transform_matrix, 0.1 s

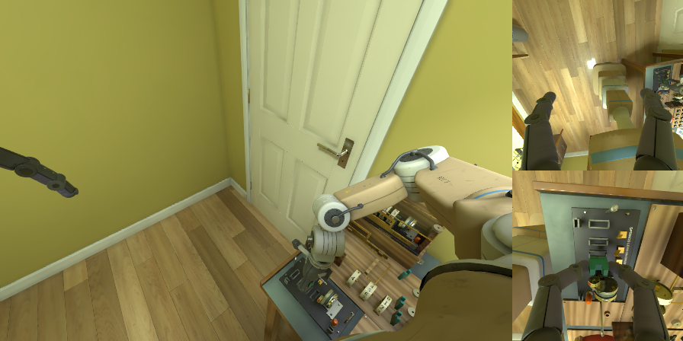R 235 -322 63, -1 -1 -100, 16 -99 1, 24, tips 0 -19 146, 0 22 146. L 400 159 530, 0 0 -100, 0 -100 0, 126, tips 0 75 146, 0 -74 147. Base. Head -30 40. Camera 89 -44 739, 66 -38 -65, -50 -87 0
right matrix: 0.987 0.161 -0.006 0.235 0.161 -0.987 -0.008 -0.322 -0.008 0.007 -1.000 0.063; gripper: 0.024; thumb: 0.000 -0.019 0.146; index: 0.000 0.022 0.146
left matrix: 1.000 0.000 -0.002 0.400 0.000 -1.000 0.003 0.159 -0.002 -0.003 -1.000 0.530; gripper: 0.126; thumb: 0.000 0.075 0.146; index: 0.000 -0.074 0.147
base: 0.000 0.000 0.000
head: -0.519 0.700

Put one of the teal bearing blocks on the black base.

right matrix: 0.987 0.162 0.004 0.235 0.162 -0.987 -0.004 -0.322 0.004 0.005 -1.000 0.060; gripper: 0.009; thumb: 0.000 -0.007 0.141; index: 0.000 0.002 0.140
left matrix: 1.000 0.000 -0.002 0.400 0.000 -1.000 0.003 0.160 -0.002 -0.003 -1.000 0.530
head: -0.518 0.700
